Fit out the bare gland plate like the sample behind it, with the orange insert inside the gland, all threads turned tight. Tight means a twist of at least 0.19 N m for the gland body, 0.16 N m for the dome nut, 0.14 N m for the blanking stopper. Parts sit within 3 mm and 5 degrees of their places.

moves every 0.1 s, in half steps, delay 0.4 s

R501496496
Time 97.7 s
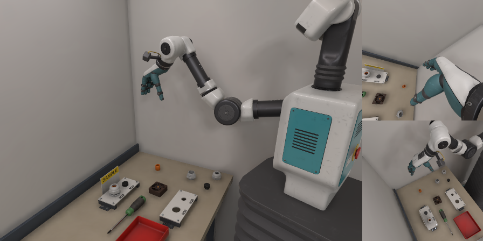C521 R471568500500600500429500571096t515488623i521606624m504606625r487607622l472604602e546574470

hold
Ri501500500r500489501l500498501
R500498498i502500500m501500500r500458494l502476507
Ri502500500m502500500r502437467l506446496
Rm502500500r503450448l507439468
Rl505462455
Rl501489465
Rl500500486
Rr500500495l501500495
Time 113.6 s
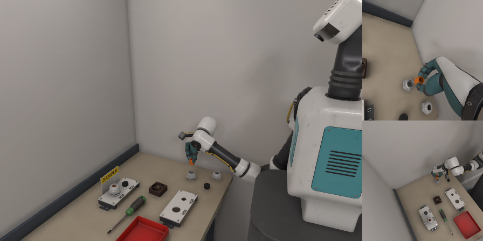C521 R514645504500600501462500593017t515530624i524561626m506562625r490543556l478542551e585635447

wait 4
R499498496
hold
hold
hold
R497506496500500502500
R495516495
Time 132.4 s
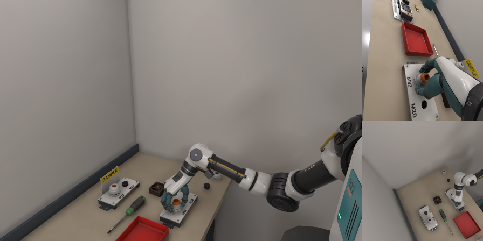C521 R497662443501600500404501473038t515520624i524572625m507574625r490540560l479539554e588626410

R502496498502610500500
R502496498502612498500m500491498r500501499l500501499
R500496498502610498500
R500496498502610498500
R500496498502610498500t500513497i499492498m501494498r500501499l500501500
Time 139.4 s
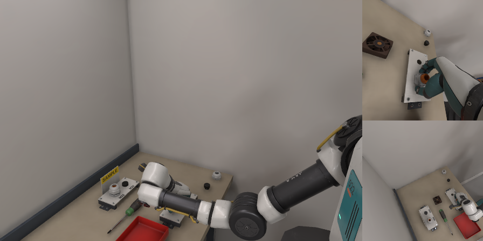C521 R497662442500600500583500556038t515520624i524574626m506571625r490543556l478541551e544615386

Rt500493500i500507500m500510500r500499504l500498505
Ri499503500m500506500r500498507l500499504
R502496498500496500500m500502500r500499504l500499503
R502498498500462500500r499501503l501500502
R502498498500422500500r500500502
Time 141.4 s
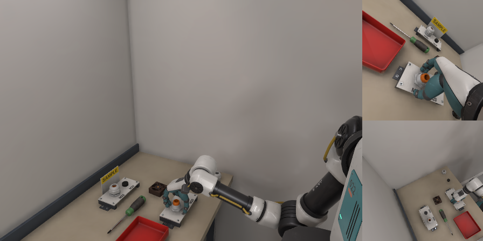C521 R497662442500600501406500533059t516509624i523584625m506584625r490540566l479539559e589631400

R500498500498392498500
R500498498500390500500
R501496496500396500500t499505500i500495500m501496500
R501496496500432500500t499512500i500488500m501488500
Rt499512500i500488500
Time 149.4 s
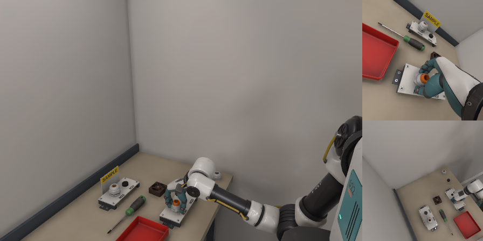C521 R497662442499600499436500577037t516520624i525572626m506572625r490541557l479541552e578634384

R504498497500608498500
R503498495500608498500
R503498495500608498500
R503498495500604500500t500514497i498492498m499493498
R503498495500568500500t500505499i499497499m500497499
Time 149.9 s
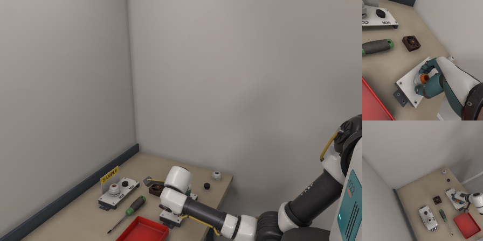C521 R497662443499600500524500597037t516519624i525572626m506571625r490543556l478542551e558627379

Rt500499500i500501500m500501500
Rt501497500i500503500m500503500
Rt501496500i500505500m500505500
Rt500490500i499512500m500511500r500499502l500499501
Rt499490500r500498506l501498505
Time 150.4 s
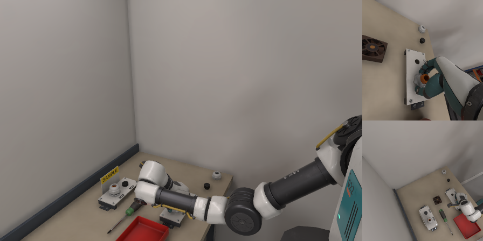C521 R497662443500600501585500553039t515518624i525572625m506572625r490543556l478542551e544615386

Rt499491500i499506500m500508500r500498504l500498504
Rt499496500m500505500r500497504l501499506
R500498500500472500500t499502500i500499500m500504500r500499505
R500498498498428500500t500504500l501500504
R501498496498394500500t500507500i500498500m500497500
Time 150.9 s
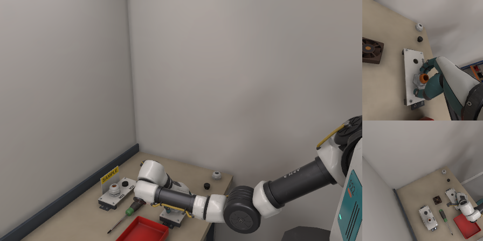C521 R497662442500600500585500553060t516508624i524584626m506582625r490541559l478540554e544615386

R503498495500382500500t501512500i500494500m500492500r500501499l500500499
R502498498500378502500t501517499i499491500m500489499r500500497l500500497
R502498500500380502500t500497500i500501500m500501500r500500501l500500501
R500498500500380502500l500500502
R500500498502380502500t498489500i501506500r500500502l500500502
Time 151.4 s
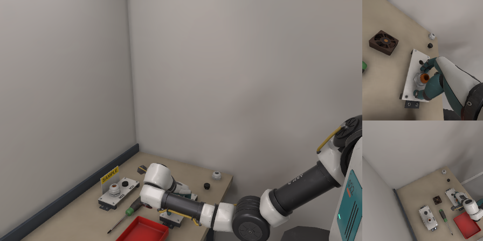C521 R497662442500600499548500588058t515511624i524584625m506584625r490540565l479539559e556626380

R500498498500380502500t499495500i501504500r500500501
R502498498500384500500t500499500
R500498498500386500500
R499498496498388500500i500499500
R499498496498386500500
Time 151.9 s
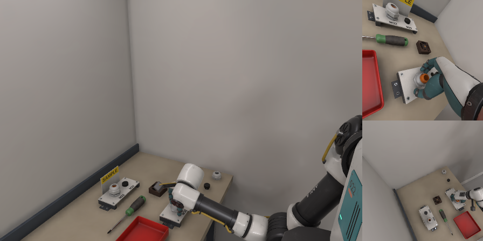C521 R497662442500600500448500586058t515510624i523584625m506583625r490540565l478539559e579634385

R499498496498386500500i500498500
R500498498498386500500
R500498498498386500500i501498500
R500498498498386500500i501498500
R502498498498386500500m500501501
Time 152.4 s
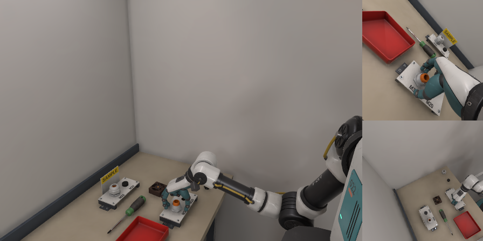C521 R497662442501600501400501504059t515510624i524586625m506583625r490540566l478539559e588628407

R501498496498396500500t500507500i500492500m500493501
R499498496498438500500t500512500i499487500m500488500
Ri499488500m500488500
Rt499511500i500495500m500494500
R504498497502504500500t499499500i500499500m500501500
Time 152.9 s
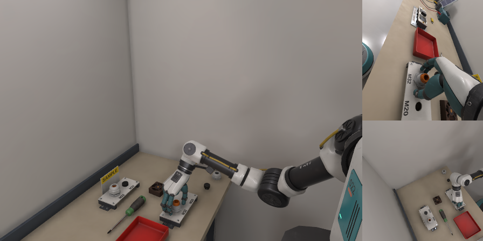C521 R497662443500600500441500419058t515510624i524583625m506583625r490540566l478539559e568616416

R504498499502506500500t500505499i500497500m500496499
R502500500500516500500t501511498i499494499m500492498r500500497l501500497
R502500500500552500500t502517496i499492498m500489497
R502500500502590500500t503516497r500500497
R504498499502608500500t503518496i499491498m500488497r500500497l501500498
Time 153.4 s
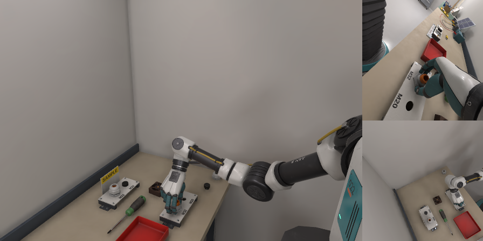C521 R497662442500600500456500410041t515518625i524572625m506575626r490540566l478539559e565614416

R504498499500612500500m500489497l500500498
R502498498500614500500r500500497l500500498
R502498498502616500500r500500497l500500498
R503498495502614500500
R503498495502614500500r500501498l500501498
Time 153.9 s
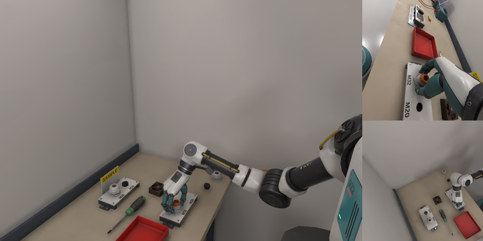C521 R497662442500600500413500451038t514520624i524571625m507574625r490540562l479539556e584623413

R504498497500618500500
R504498497500618500500t504517496r499501498l500501498
R501498496502618500500
R501498496502620498500
R501498496500620498500t503517497i499490498r500502499l500501499
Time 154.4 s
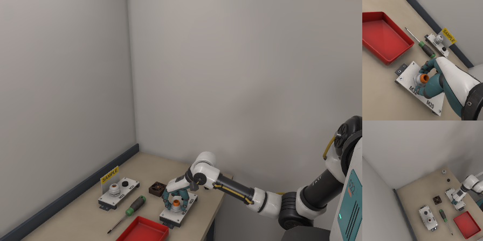C521 R497662442500600500411500545038t514520624i524571625m507574625r490540558l479540553e585634393

R501498496500620500500
R501498496500620500500
R499498496500620500500
R499498496500620498500
R499498496500618498500t504516497i498492498m499490498
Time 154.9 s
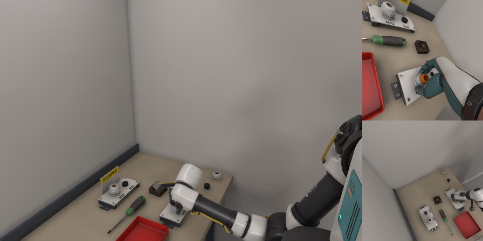C521 R497662443500600499492501600038t516520624i524571625m507574625r490542556l478541551e565631379

R499498496500588500500t502507499i499496499m499495499
Rt500499500i500501500m500500499
Rt501497500i500502500m500502500
R501498496t501495500i500504500m500504500
Rt501489500i500512500m500510500r500498502l500499501
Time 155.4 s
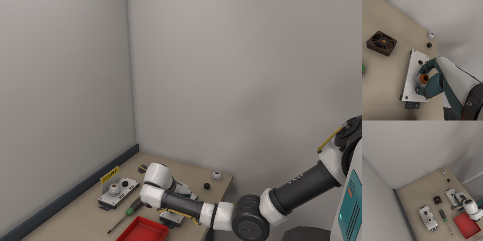C521 R497662442500600499580500560038t515520624i524571625m507574625r490543556l478542551e544616386

Ri500513500m500511500r500498506l501498505
Rt500495500i499512500m500510500r500500505l500499504
R502498500502498500500t501500500i499508500r500500503l500500504
R502498500502466500500t500501500r500500502l501499504
R500498498500424502500t500501500i500499500r500499505l501499505
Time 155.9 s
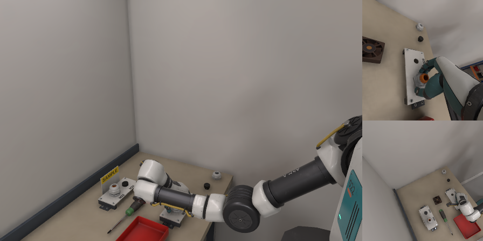C521 R497662442500600500585500553054t515512624i524579625m507581625r490541557l478541551e543615386

R501498496500398502500t500507500i500497500m500498500l501499503
R504498497500390500500t500516499i500492500m500492500r500500501l500500499
R502498498500388500500t501524497i499488500m500488499r500500497
R500498500500388502500t501518497i499488500m500488499l501500497
R502498502502390502500t499489500i501501500m500503501r500500502l500500502
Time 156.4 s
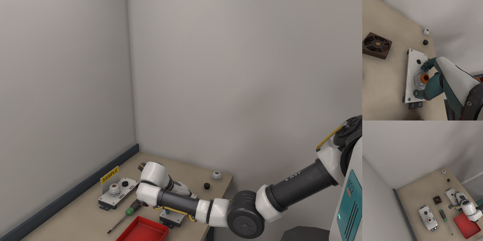C521 R497662442500600500563500577064t515510624i523588625m506588625r490540564l479539559e552623381

R503500504502388502500t498486500r500500502l500500502
R502498502500390500500t497485500i502508500m500507501r500500502
R500498498500388500500t498494500i501505500r500500501l500500501
R497498496498388502500t500501500
R497498496498388502500
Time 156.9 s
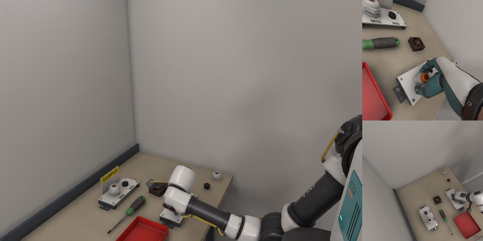C521 R497662442500600500473500596048t517517624i523579625m506580625r490540564l479539558e573634381

R499498496498390500500i500499500
R499498496498390500500i499498500
R500498498498390500500t500501500
R500498498498390500500m501502500
R500498498498388500500i500499500
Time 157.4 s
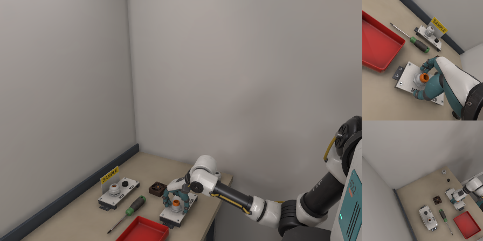C521 R497662442500600500406500533061t515509624i524586625m506584625r490540566l478539560e588631401

R500498498498392500500t500504500i500496500m500498500
R500498498498426500500t500512500i500488500m500488500
Rt500512500i500488500
Rt500511500i500489500m500488500
R504498497500504500500t500508500i500495500m500501500
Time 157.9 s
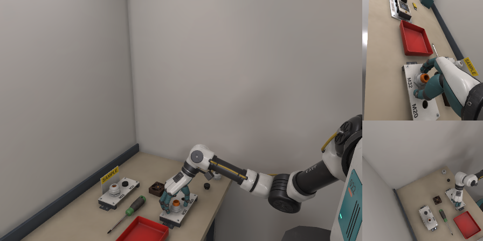C521 R497662442500600500419500442060t515510624i523584625m507585625r490540566l478539560e578620415

R502498498500506500500t500501500i500499500m500498500
R502498498502508500500t501511498i500495499m500494498r500500498l501500498
R502500498502538500500t503520495i499489497m500487496r500500497
R502500498502576500500t503525494i499488497m499487496l501500497
R504498497500600500500t504527493i498486497m499486496r500500497
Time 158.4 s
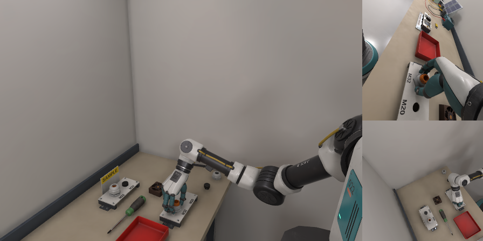C521 R497662442500600499434500425040t514519625i524572626m506576626r490540566l478539560e574618416

R502498498500608502500r500500497l501500497
R502498498502610502500m500486496r500500497
R502498498502610500500t506525493r500500497l500500498
R500498498502610500500r500500497l500500498
R500498498502608500500
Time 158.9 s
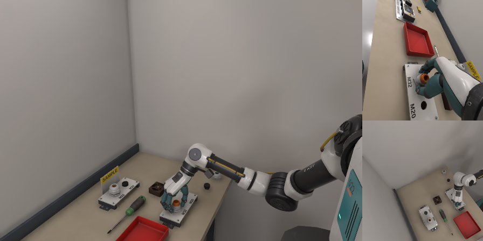C521 R497662442501600499405500468037t513521624i524571625m506574625r490540562l479539556e587625411

R501498496502610500500r500501498l500501498
R501498496502608500500
R499498496502608498500
R500498498502610498500i498485496r499501499l500501499
R500498498500610498500
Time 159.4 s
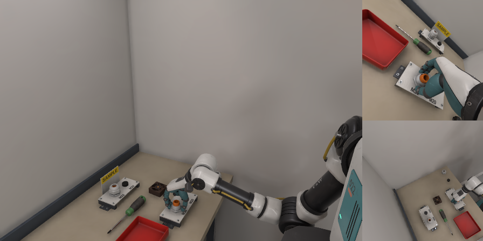C521 R497662442499600499419500558037t515520624i524571626m506573625r491540558l479539553e583634389

R500498498500610498500
R499498496502598498500t504526493r500502499l500501499
R501498496502582498500
R502498498500574500500
R502498498500572500500
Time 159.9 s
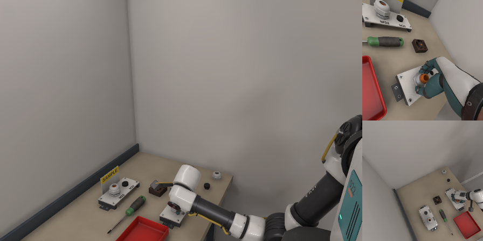C521 R497662442499600499498501600037t515520624i524571625m506573625r490541556l478541551e564630379

R502498498500570500500
R502498498500570500500t510526493
R504498497500550500500
Rt514526493
hold
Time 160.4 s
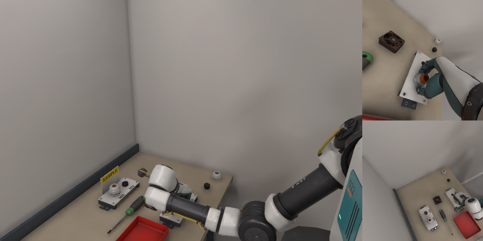C521 R497662442500600500562500579036t511520624i525570625m506572625r490543556l478542550e549621383

R503496495500504500500t516526493i496486496
hold
hold
R502498498500500500500t511516497i497491498m500492498
Rt502503500i499498500m500499500
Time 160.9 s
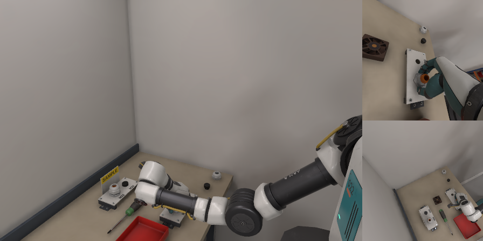C521 R497662442500600500581500559036t509521624i526570625m506572625r490543556l478542550e545617385

R502498498500498500500t500498500i500502500m500502500
R502498498500498500500t500497500i500504500m500504500
R502498498500496500500t501493500i500509500m500508500r500499501l500499501
R502498498500492500500t504489500i500514500m500512500r500499502l501497503
R502498498500466500500t506489500i499514500m500511500r500498506l500499504
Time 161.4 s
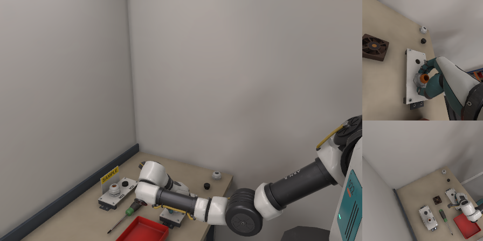C521 R497662442500600500580500560038t509519624i526571625m506573625r490543556l478542550e545617385

R500498498500436502500t507492500i498510499m500509500r500499504l500499503
R500498498500414502500t503498500i497505499r500497504l501499506
R502496498500412502500t501509500i498496500m500496500r500499506
R502496498502442500500t499515501i500486501m500489501l501500504
Rm500488501
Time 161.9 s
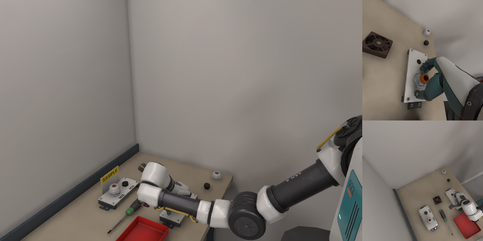C521 R497662442500600500565500576065t515507624i525587625m506586625r490541560l478540554e550621383

R498498498500498502500t499511500i501488500m500488500
R498500498500504502500t500503499i500498499m500498499
R500498500500504500500t501513497i499494499m500495498r500500498l500500498
R500498498502508500500t503521494i499490498m500491497r500500497
R500498498502526500500t503523494i499488498m500489497r500500497l501500497
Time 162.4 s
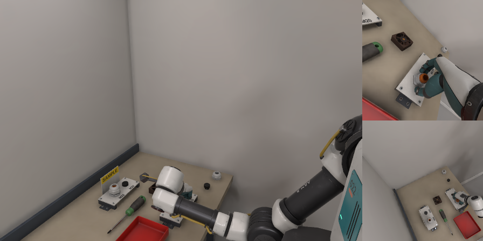C521 R497662442500600500530500595041t515519625i524575626m506575626r490540566l479539560e558628379

R500498498502544500500t503524494i499487498m500488497r500500497
R502498500500556500500r500500497l501501497
R502498498500558500500t508524494m499486496r500500497
R503498495500560500500t512524494r500500497l500500498
R505496495500558500500t516525494i498492498r500500497l500500498
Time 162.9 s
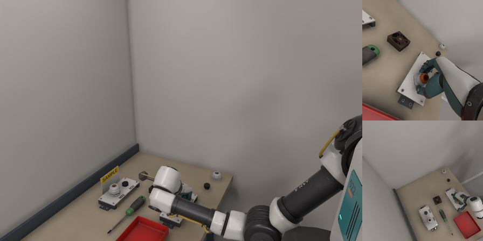C521 R497662442500600500546500589036t511522624i524573625m507574625r490540563l479539557e554625380

R503496495500540500500t518524494l500500498
Rt519524494i497490498m499490497r500501498l500501498
Rt520523493i496489497
hold
Rt522523494i496488497r499501499l500501499
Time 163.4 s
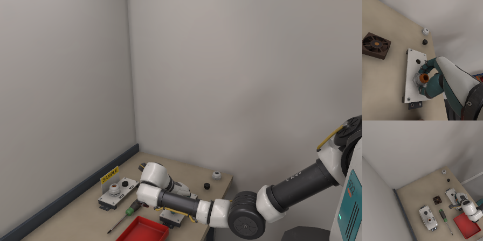C521 R497662442500600501580499560032t505524623i526571625m506571624r491540558l479540553e545617385

R500496502498502502500t511511499i498494499m500495499r500501500
R500496502498498502500t499500500i500500501m501500500r500499500l500499500
R500496500500496500500t500498500i500502500m500502500r500499501l500499501
R498498500500494500500t501497500i500505500m500505500
R498494498500494500500t504489500i500511500m500511500r500500502l500500502
R500486498500492502500t508486501i499514500m500513501r500499503l501498503
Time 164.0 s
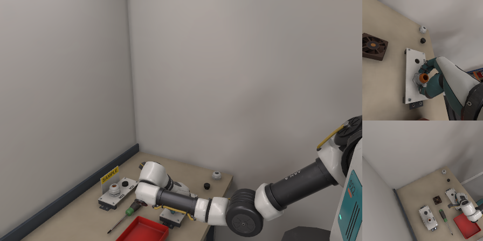C521 R497662442500600500580500560033t504523623i526572625m506571625r490541557l478541551e545617385

R502472498500480502500t509489501i498509500m500507501r500501504l501499505
R504456499500458500500t506496501i498502500r500500504
R507446503500438500500t504508500i499494500m500495500r500501505l500500504
R508442511500424500500t502508500m500495500l500500503
R514442520500420500500i500495500m500495500
